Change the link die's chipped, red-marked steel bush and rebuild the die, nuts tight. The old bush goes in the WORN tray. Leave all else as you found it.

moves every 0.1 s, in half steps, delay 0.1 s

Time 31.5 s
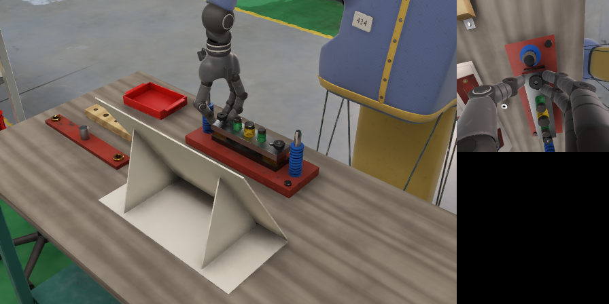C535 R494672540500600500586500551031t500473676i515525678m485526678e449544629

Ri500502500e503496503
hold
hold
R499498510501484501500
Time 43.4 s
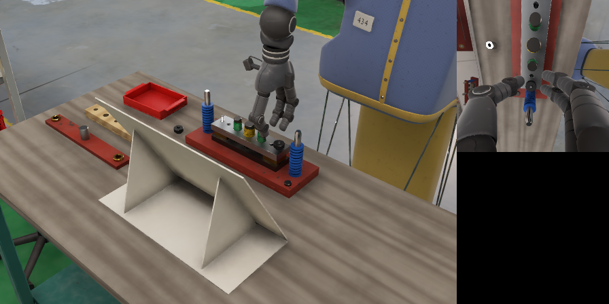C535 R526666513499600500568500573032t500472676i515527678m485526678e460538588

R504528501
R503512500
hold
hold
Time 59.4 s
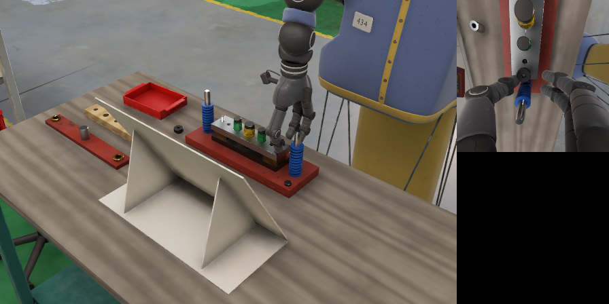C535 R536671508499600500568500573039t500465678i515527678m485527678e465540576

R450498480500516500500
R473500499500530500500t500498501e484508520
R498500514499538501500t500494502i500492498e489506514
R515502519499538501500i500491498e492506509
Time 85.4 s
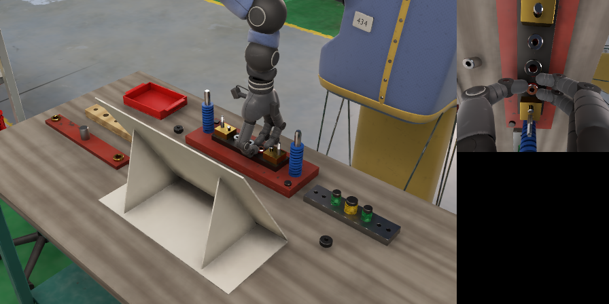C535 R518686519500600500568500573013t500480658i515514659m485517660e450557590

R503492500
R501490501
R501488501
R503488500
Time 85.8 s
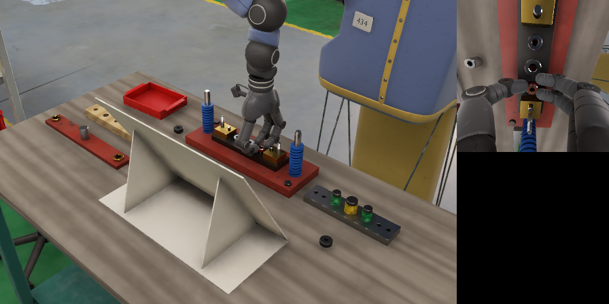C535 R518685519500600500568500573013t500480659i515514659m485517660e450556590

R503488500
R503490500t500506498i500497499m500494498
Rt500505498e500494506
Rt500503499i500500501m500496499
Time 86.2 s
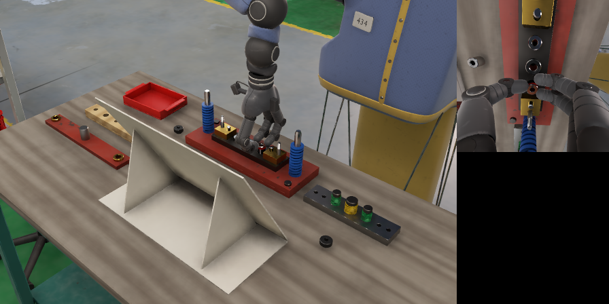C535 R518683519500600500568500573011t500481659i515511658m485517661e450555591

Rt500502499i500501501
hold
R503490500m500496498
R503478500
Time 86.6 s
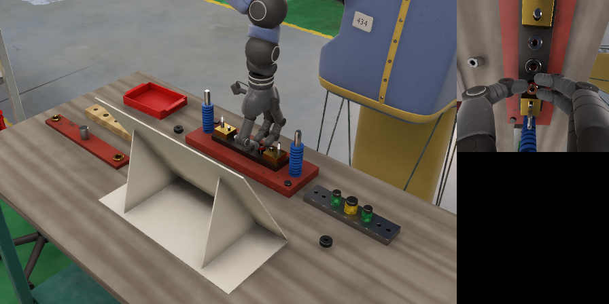C535 R518683519500600500568500574011t500480659i515511659m485517661e451554591

R503466503
R506456505
R505448515500494500500
R500440533500484500500t500503498e502464554
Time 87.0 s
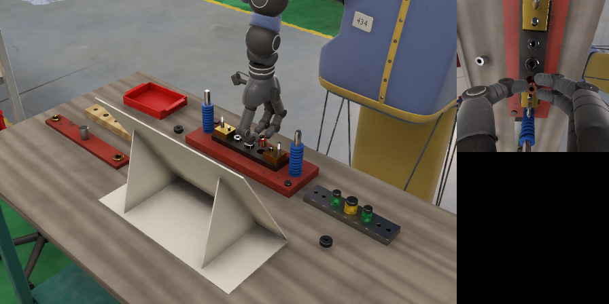C535 R518674521500600500566500575011t500481659i515512659m485517661e452549596

R487440551500474500500t500504498m500495498e497464579
R471444563500466500500i500499500e492476599
R454454569503462500500t500505497i500499499m500494497e486490614
R443464570503462500500i500498499e487502616
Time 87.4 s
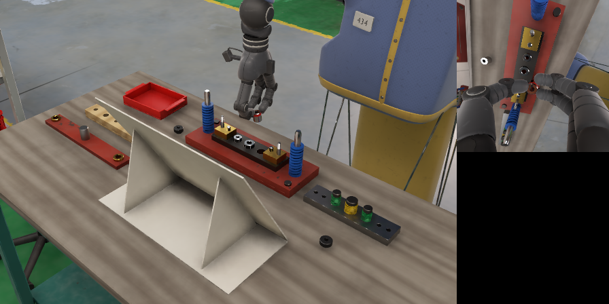C535 R512663534500600499547501588011t500481659i515511659m485517661e451543616

R438472571503462500500t500505497e485510621
R433476571501462501500t500506497i500498499m500492496e488518621
R429480570501462501500e491526621
R427488571501462501500i500499500e495532619
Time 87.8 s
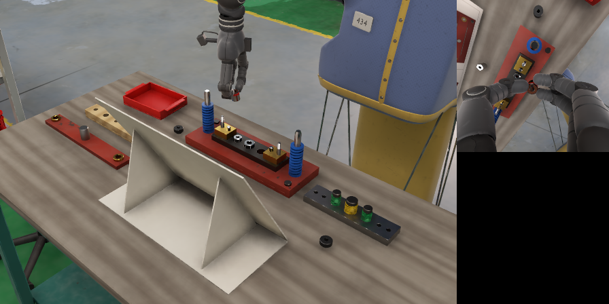C535 R497658549500600499520501598010t500481659i515509658m485517661e448546643

R426492570501462501500e498538613
R421496572501462501500e502544612
R420500570501462501500e505548609
R420504570501462501500e507554600
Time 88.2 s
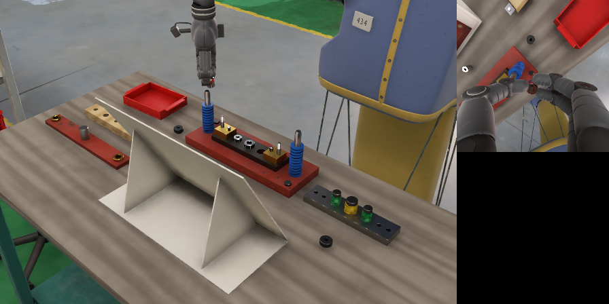C535 R482657563501600499495501600010t500481659i515509658m485517661e448552661

R419508569503462503500e514540593
R420514567503462503500e520530584
R421520566501462501500e519536579
R420526565501460501500e518540574
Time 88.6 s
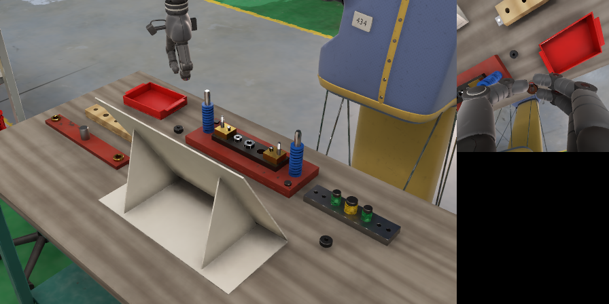C535 R462661580501600499463501593010t500481659i515509658m485517661e453563687

R423534562502462504500e516540562
R427542560502462504500e516540556
R436554553500464503500e511548546
R447564541500468503500e504556534
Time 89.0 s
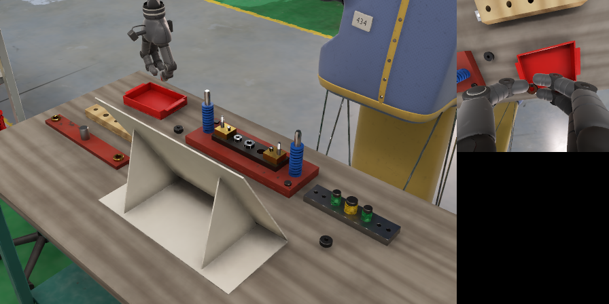C535 R448669591501600499441501581010t500481659i515509658m485517661e455569696

R465564528502478504500
R483550515
R495530506501498501500
hold
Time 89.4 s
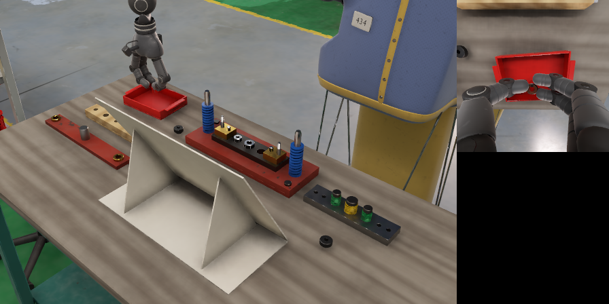C535 R441682596501600500431501572010t500481659i515509658m485517661e455578701

hold
R503498500500500503500
R503498500
hold
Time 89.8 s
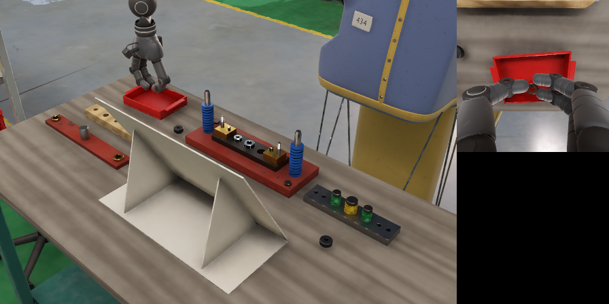C535 R441682596500600500431500572010t500481659i515509658m485517661e455578701

R501502501
R501514501
R500526503
R499530501
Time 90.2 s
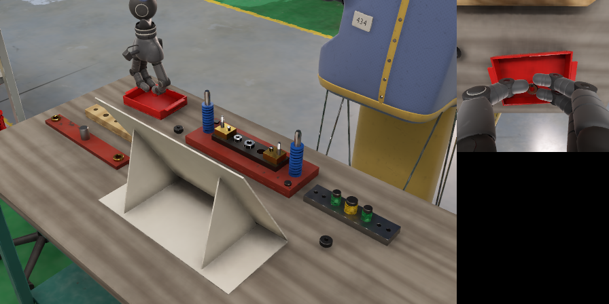C535 R441685596500600500431500572010t500481659i515509658m485517661e455579701

R501526501
R503518500
R503510500
hold
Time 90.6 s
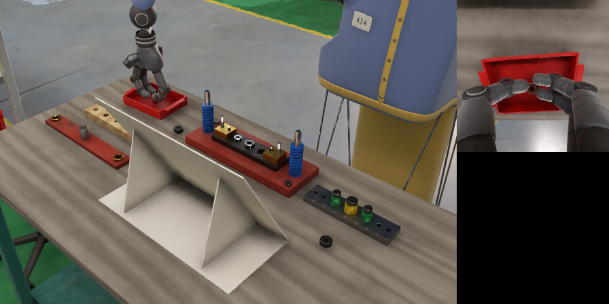C535 R440691597500600500431500572010t500481659i515509658m485517661e454581700

hold
hold
Rt500503499m500496498
Rt500500501m500499500
Rt500498500i500502500m500502500
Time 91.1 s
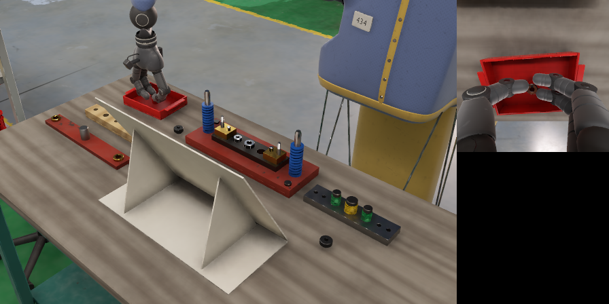C535 R440691597500600500431500572010t500481659i515509658m485517661e454582700

Rt500497500i500503500m500503500
Rt500495500i500505500m500505500
R503498500t500492500i500512501m500508500
Rt500487500i500519501m500513499
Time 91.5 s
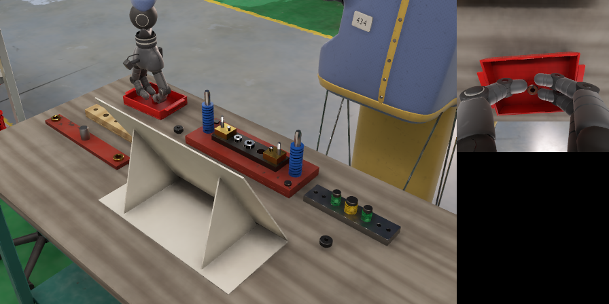C535 R440691597500600500431500572020t500476659i515514658m485522661e454582700

Rt500490500i500517501m500510499
Ri500511501
Rt500499500m500502500
hold
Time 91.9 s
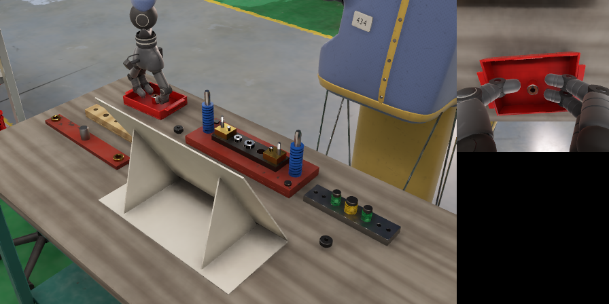C535 R440691597500600500431500572042t500466659i515531660m485532660e454582700

hold
R503488500
R503472500
R507458493
R515452478500502500500
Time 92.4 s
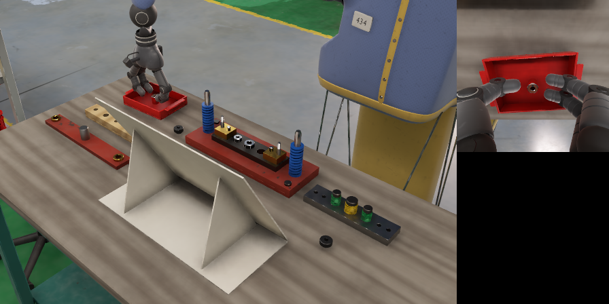C535 R440689597500600500431500572042t500467659i515531660m485532660e455581701

R527454454
R540462428501502499500
R550472412501504499500e475438413
R554478405500504500500e477438404
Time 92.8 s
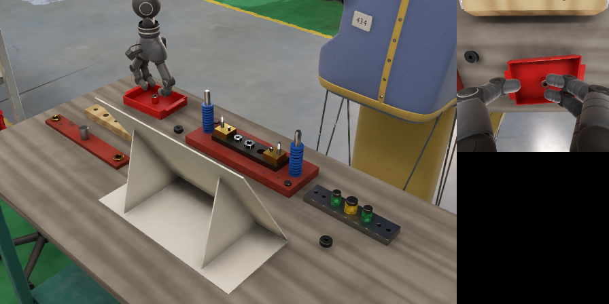C535 R446679585500600500432500573042t500467659i515531660m485532660e450569686

R557484405e479450403
R555488406499502499500e482462403
R555492406499504499500e484466400
R555496404e486472399
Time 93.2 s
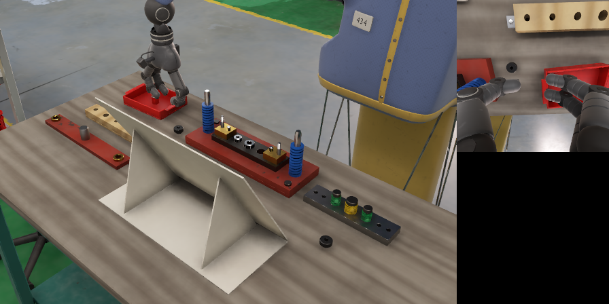C535 R457677567499600501434499575042t500467659i515531660m485532660e447560669

R556498402497502500500e490476394
R555500404497504500500e494482395
R554500405e497486398
R554502405499502499500e500490395
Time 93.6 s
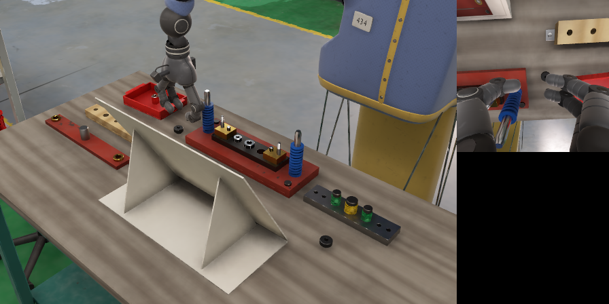C535 R468677545499600501436499576042t500467659i515531660m485532660e445553643

R555506404499502499500e502494392
R555508404499504499500e507500394
R557510405497504500500e511504395
R555512406e514508398
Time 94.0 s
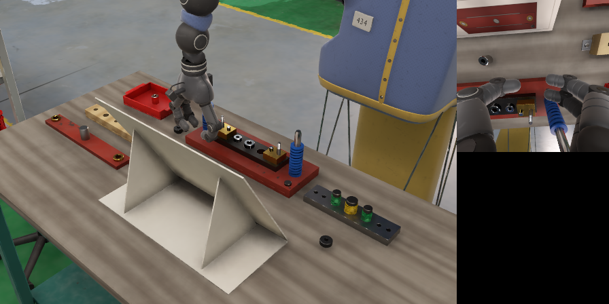C535 R480678525500600501437499578042t500467659i515531660m485532660e447550618

R552516409497502500500e515512402
R548520416499504499500e516518408
R538522434
R526524458
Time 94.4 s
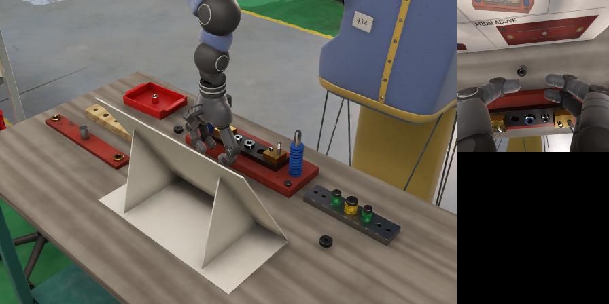C535 R491682505500600501439499579042t500467659i515531660m485532660e451551595

R514518480
hold
hold
hold
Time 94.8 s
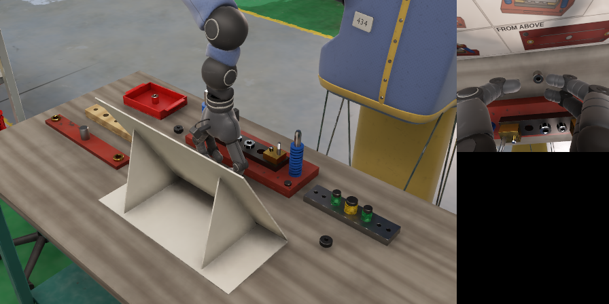C535 R494686499500600500439500579042t500467659i515531660m485532660e452554587

hold
R497506503t500510500i500492501m500492500
R493516504t500514500i500488501m500488500
R492524506499502501500i500488500m500488500
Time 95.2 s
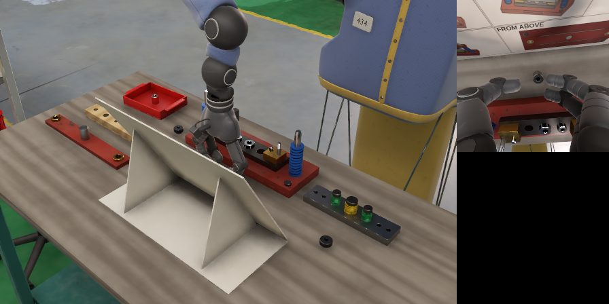C535 R494687499500600500439500579034t500472659i515528660m485529660e451555588

R493528504t500508500i500488500m500488500
R499526504t500506500i500494500m500495500
R501518501i500495500m500495500
R503508500t500496498i500499499m500499499
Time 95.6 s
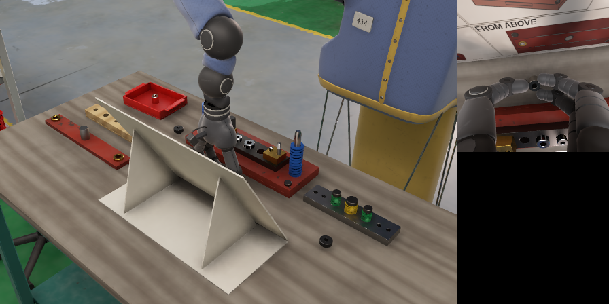C535 R492693500500600500440500580012t500482659i515516661m485517660e450558588

Rt500498497i500497498m500497498
Rt500501496i500495497m500495497
Rt500504497i500496498
Rt500506498i500495499m500494499
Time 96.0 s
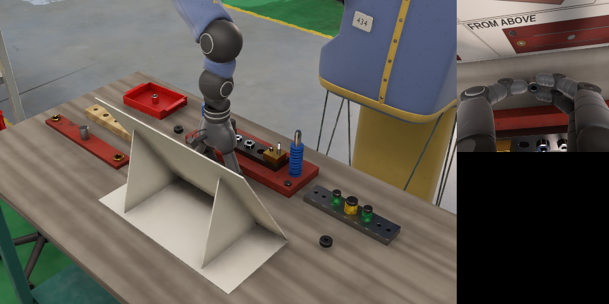C535 R492694500500600500440500580012t500480657i515514659m485515659e450559588

hold
Ri500495499
Ri500494498m500494498
Rt500505498m500494497
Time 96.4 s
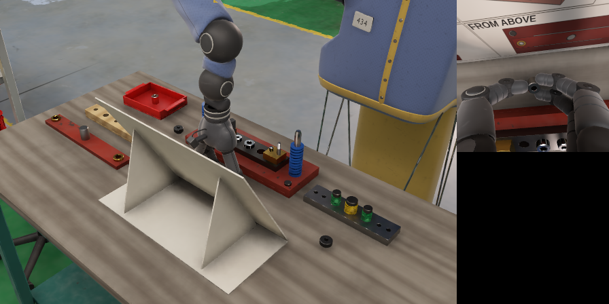C535 R492694500500600499440500580010t500481657i515513660m485514660e450559588

R503498500501500501500
R504494498507500504500
R504488498512500508500
R504476498509500508500e522476471
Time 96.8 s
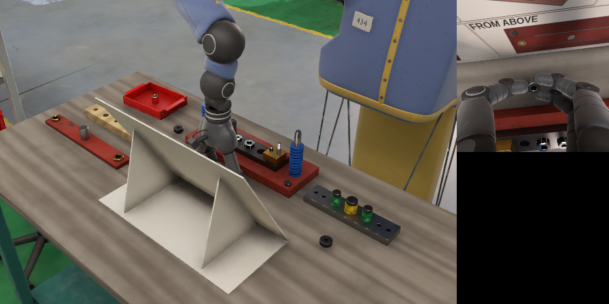C535 R492693500497600504440495580010t500481657i515513660m485514660e452557583

R506468500503502503500e513476495
R509468505500510500500
R513472510500520500500
R520474514501528501500
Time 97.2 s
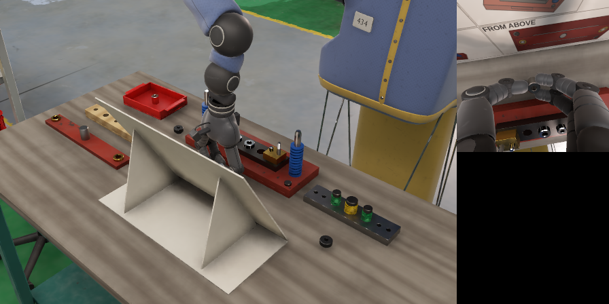C535 R493688501496600505444493583010t500481657i515513660m485514660e454553583

R529476516501534501500
R533478517500536500500
R536480520500534500500
R536482523500534500500
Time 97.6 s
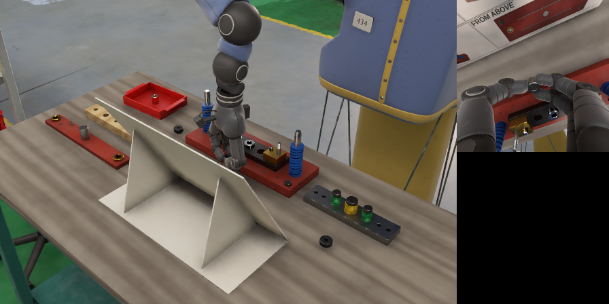C535 R500683505497600506470493595010t500481657i515513660m485514660e454552586

R537484522500536500500
R537486522503536500500e497502503
R537490522503536500500e499500501
R537490522500536500500e496502507
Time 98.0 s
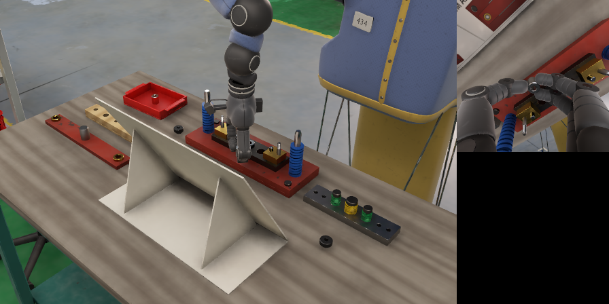C535 R506681509499600507493493600010t500481657i515513660m485514660e453552586

R538492524500534500500e495506509
R536494523501534499500t500505499i500494496m500493496e493510507
R536498520501536499500e493512504
R530500517500534500500
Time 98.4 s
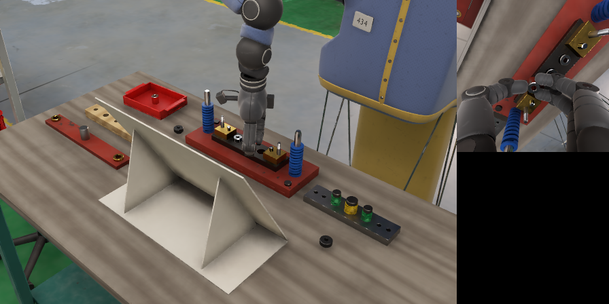C535 R514680514501600507520493598010t500481658i515513660m485514660e453552587

R524504515500528500500
R519506509500520500500
R514508505501512499500
R509504503
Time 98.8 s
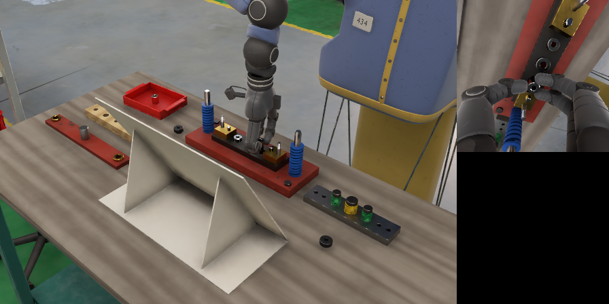C535 R518681517502600506538493592010t500481658i515513660m485514660e452554587

hold
hold
R504500501499500499500
R506502503
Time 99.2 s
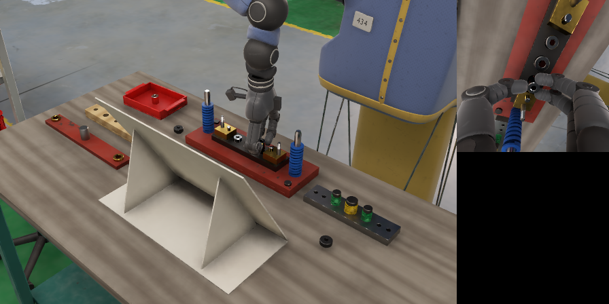C535 R519682517503600507539493592010t500481658i515513660m485514660e452555587

R504506501
R503510500
R503510500
R503508500
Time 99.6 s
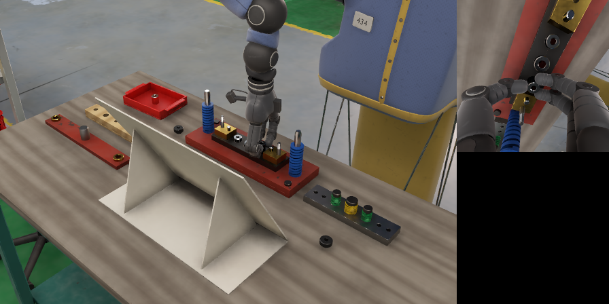C535 R519684517504600506539493592010t500481658i515513660m485514660e451557587

R503506500
R503504500
R503502500499500501500
hold
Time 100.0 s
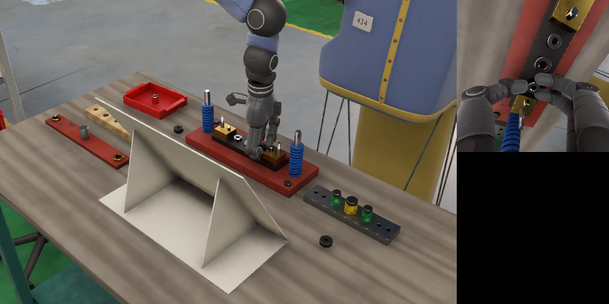C535 R519686517503600506539493592010t500481658i515513660m485514660e451558587

hold
hold
Rt500502500i500497499m500496498
Rt500501500i500499500m500499500
Rt500499500i500502500m500502500
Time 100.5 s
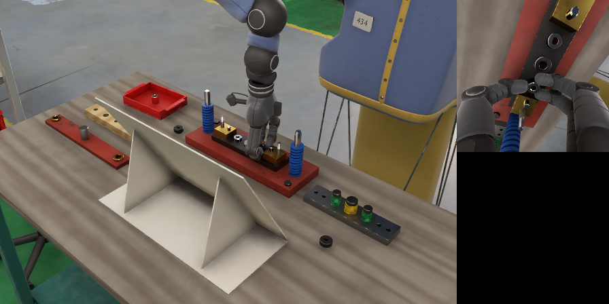C535 R519686517503600506539493592011t500480658i515513660m485514660e451558587

Rt500497500i500503500m500503500
Rt500496500i500504500m500504500
Rt500492500i500511500m500510500
Rt500495500i500513501m500508500
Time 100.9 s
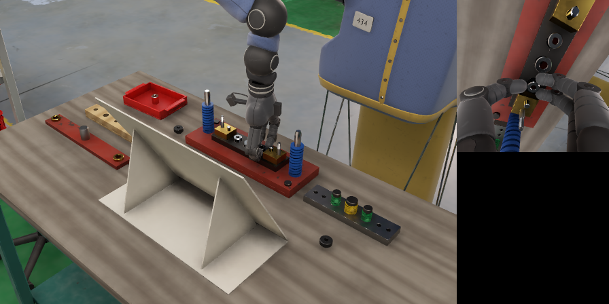C535 R519686517503600506539493592017t500477659i515515659m485517660e451558586

Rt500498500i500513501
Rt500501500i500506500
Ri500499500
R503496500
